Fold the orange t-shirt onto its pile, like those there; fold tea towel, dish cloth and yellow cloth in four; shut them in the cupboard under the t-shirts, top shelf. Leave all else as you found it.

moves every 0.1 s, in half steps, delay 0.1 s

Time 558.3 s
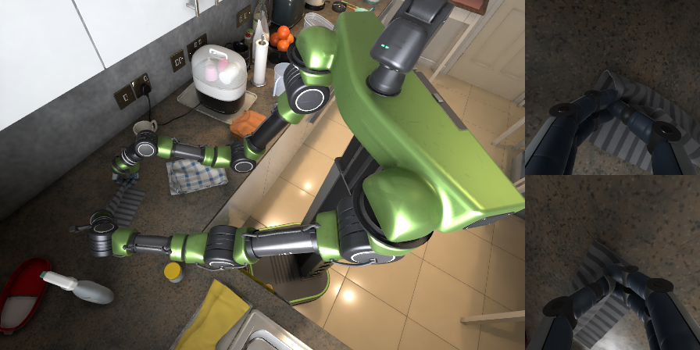C557 R386732381473596494587527542000t500495645i512502647m488502648e499706401 L375736332456589508476479595000t500504644i512496647m488496646e491679304

R505506489 L491506493481510506500
R507506489500502498500 L497506492481510506500
R511508491500502498500 L503504492481510504500
R517510492500500496500 L511506493482508502500
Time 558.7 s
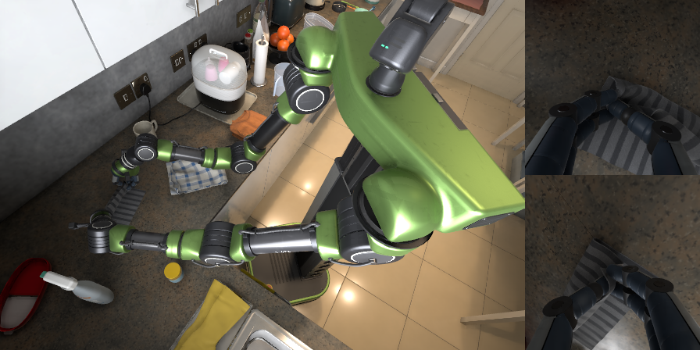C557 R387733379474597495588526540000t500495645i512502647m488502648e500706400 L373737330452588501483490598000t500504644i512496647m488496646e488675305

R521512494498498496500 L515506496482506500500
R521512494498498496500 L519508496484506498500
R519512496498498496500 L523506496484506496500
R519512496500498496500 L525504495486506496500
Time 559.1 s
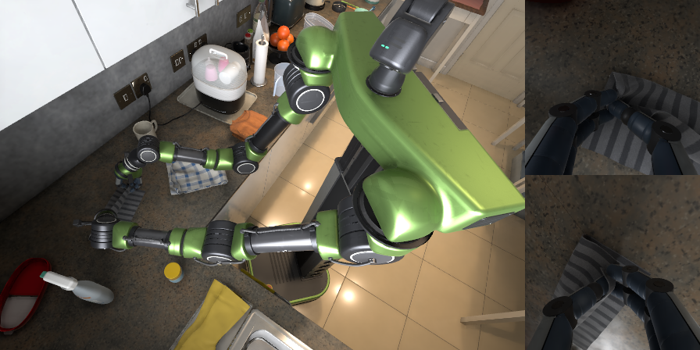C557 R390736378477597494588524540000t500495645i512502647m488502648e501707400 L375739329452588494487500599000t500504644i512496647m488496646e490677306

R519512496500496496500 L527504493488506497500
R519512496500496496500 L527504493490506497500
R515510496 L523502494492504497500
R510506497500498496500 L519502496494504497500
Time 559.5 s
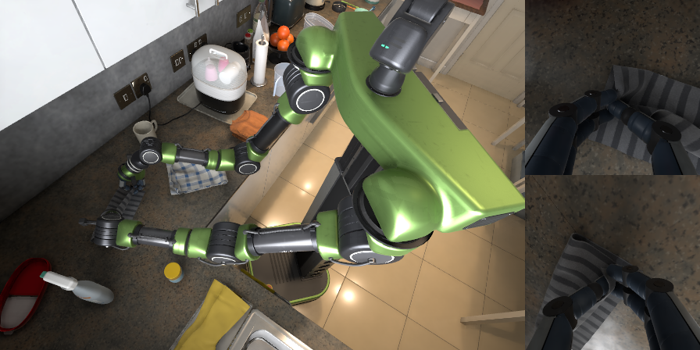C557 R392738377479598494588521542000t500495645i512502647m488502648e503708400 L379740328454588489491508599000t500504644i512496647m488496646e492680307

R506502497 L510500499496502498500
R504500498
hold
hold
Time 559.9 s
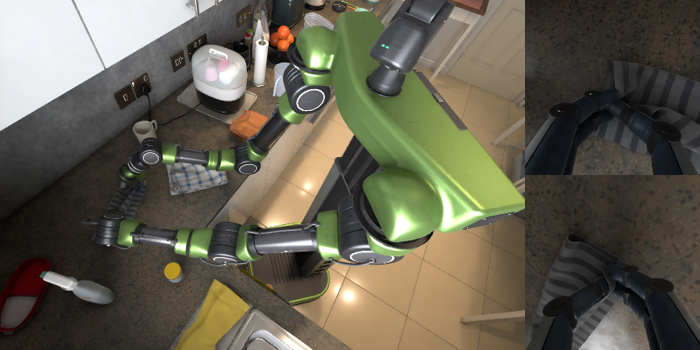C557 R393739377481598494588520543000t500495645i512502647m488502648e503708400 L381740328455589488492510599000t500504644i512496647m488496646e493682307

hold
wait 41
R498494500 L498494500
R494492501 L494492499
R488492503 L490490501
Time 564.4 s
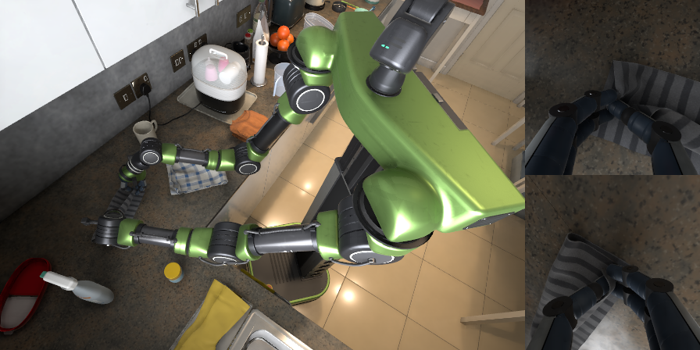C557 R393739377481598494588520543000t500495645i512502647m488502648e503708400 L380740328455589488492510599000t500504644i512496647m488496646e493681307

R488496503 L490492503
R492496503 L494496501
R498498502
hold
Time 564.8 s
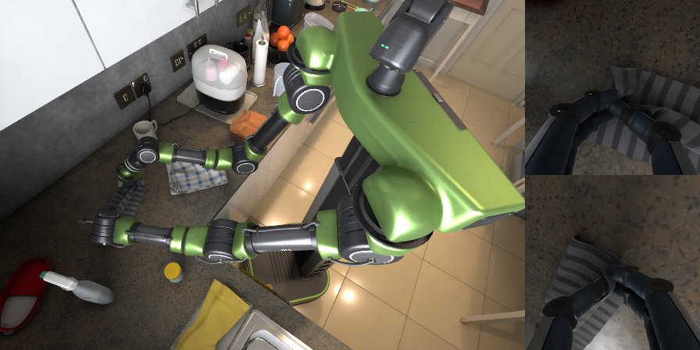C557 R391738378481598494588520543000t500495645i512502647m488502648e501707400 L378739329455589488492510599000t500504644i512496647m488496646e491678308

hold
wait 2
R504498500t500526484i500480488m500478487 L502498496t500476484i500522487m500519489
R508498501t500513492i500492494m500491493 L503498492t500489493i500509494m500507495
R510500503t500493499i500510499m500511499 L503500490t500508500i500491499m500491500
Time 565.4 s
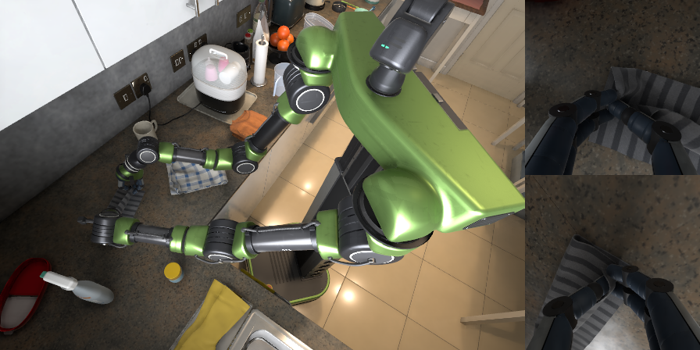C557 R391738378481598494588520543000t500495645i512502647m488502648e501707400 L378739329455589488492510599000t500504644i512496647m488496646e490678308

R512502503t500483501i500518500m500514499 L505502489t500518502i500485500m500483501
R514502504t500480502i500519501m500518500 L507502489t500520502i500481500m500481501
R516502502t500486501 L511502489i500487501m500487501
R520504500t500496500i500506500m500507500 L513502487t500505500i500494500m500495500
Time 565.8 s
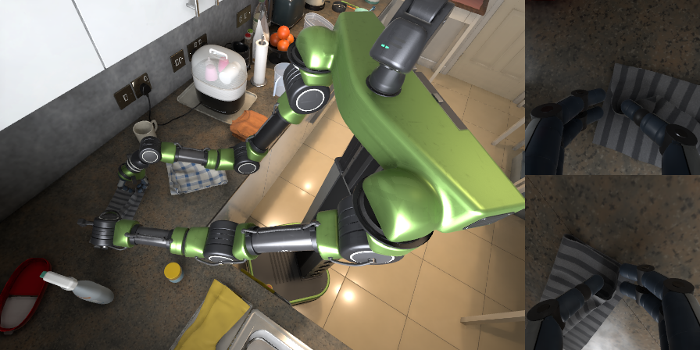C557 R393739378481598494588520543023t500479645i512519647m488517647e502708401 L379740327455589488492510599023t500521646i512481646m488480646e491678307

R524504501i500501500 L518502486
R526504497 L521502488t500499500m500501500
R525500497 L525502493
R525500495 L525500495
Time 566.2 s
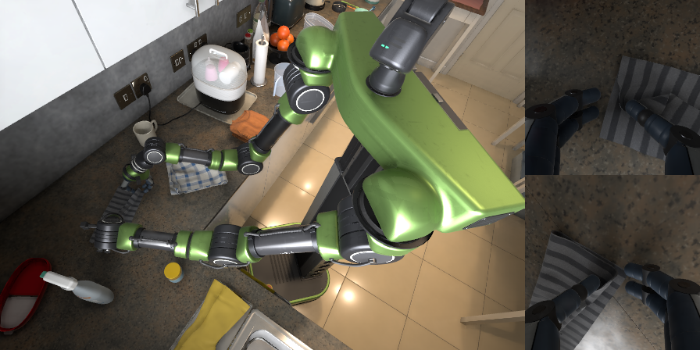C557 R396740378481598494588520543028t500477645i512522647m488522646e506709401 L381740325455589488492510599028t500523645i512478646m488478646e493682306

R525498495 L525500495
R523494494 L523494494
R523490494 L523488494
R519474494 L521474496
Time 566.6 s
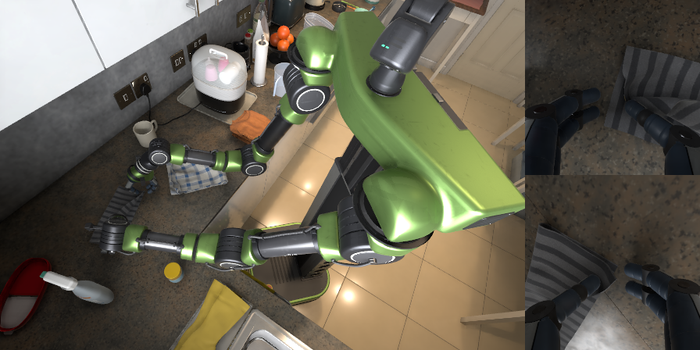C557 R400740378481598494588520543028t500477645i512522647m488522646e509711401 L385740324455588488492510599027t500523645i512478646m488479646e498687305

R515460496 L516460498
R510444497 L510444499
R506436501 L506438499
R502434500 L502436498
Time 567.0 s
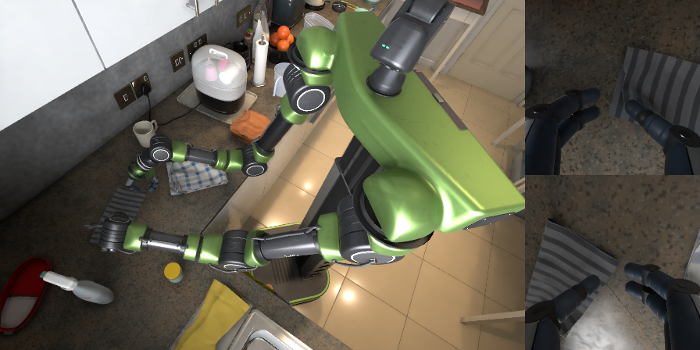C557 R403733377481598494588520543028t500477645i512522647m488522646e510711401 L387733324455588488492510599027t500523645i512478646m488479646e500689305

R502440500 L502440498
R502460498 L502460498
hold
hold
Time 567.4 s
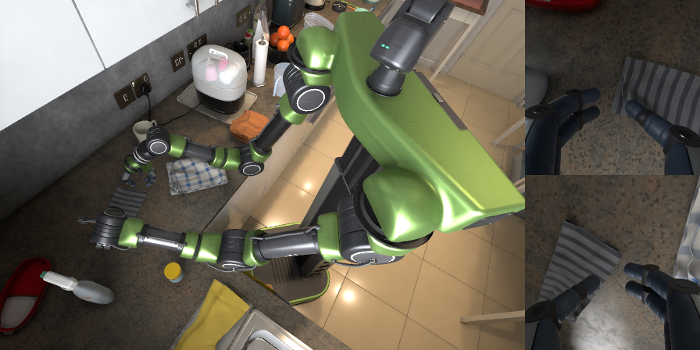C557 R403724377481598494588520543028t500477645i512522647m488522646e507710401 L387724324455589488492510599027t500523645i512478646m488479646e499688305

R502498500
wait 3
L504498502504496500500t500509500i500491500m500491500
L505500507510490501500t500511500i500489500m500488500
L509502511516482500500m500490500
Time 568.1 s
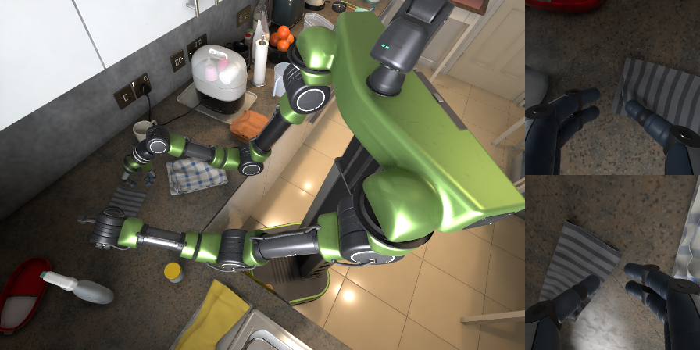C557 R403723377481598494588520543028t500477645i512522647m488522646e506709400 L387724324455589488492509599031t500525646i512477646m488477646e499688305

L512504515522476500500
L514506518526472499500
L514506518528470499500
L512506517526470499500
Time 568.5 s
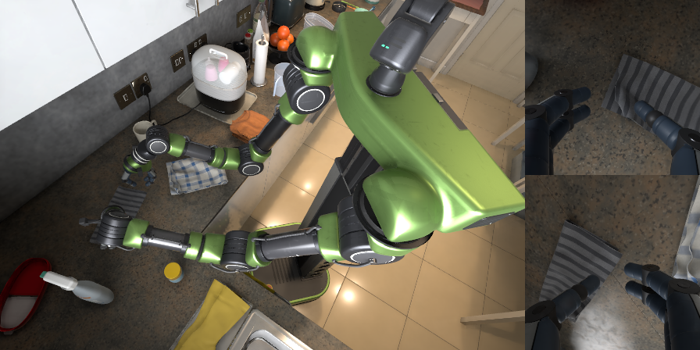C557 R403723377481598494588520543028t500477645i512522647m488522646e506709401 L389725326457590493479497598049t500534645i512467646m488467647e502691305

L512508517526470499500
L512506517526472501500
L514508518528472501500
L514506518528470501500
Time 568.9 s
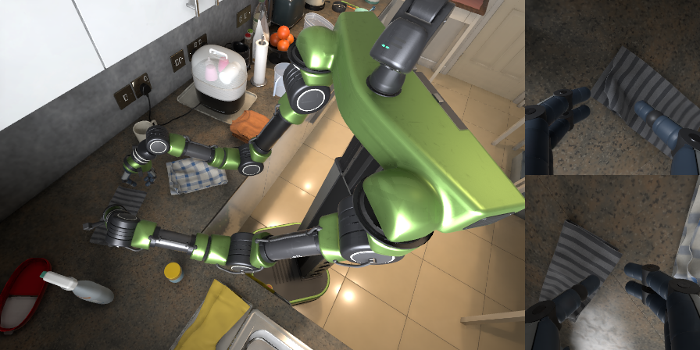C557 R403723377481598494588520543028t500477645i512522647m488522646e506709400 L391727330458591500461482590049t500534645i512467646m488467647e506695305

L514506518526470499500
L512506517526470499500
L512506517526472499500
L512508517526472499500
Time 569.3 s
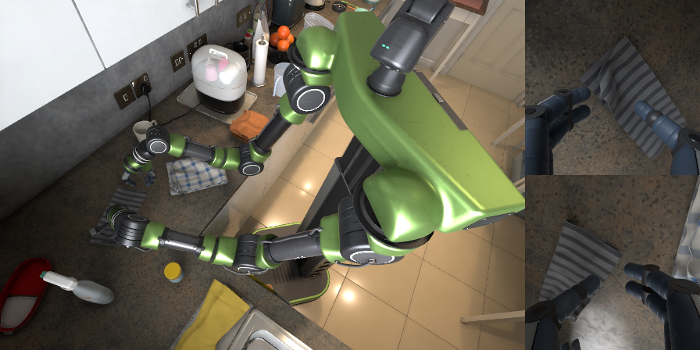C557 R403723377481598494588520543028t500477645i512522647m488522646e506709401 L393728333458590507445468577049t500534645i512467646m488467647e510698305

L512510517526472501500
L510516515522476500500
L507522513518480500500
L501526512514486500500
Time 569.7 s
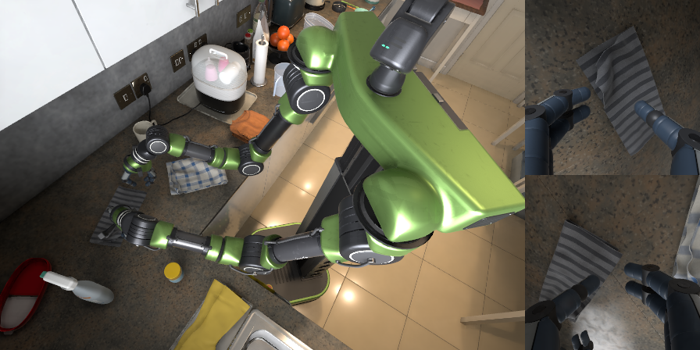C557 R403723377481598494588520543028t500477645i512522647m488522646e506709400 L394730337457589514433457561049t500534645i512467646m488467647e515702306

L499534510510490501500
L497532506506494501500
L498526504
L494514501
